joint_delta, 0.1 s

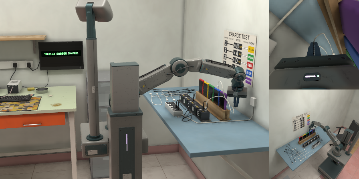R joints 96 55 -1 49 24 69 105, 68 -719 69, 35 -18 -92, 48 88 1, 2. Torso joints 410. Base. Camera -1716 241 670, 95 -18 -25, -18 -98 0

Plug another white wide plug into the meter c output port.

R516491498474508534510501 B500500500
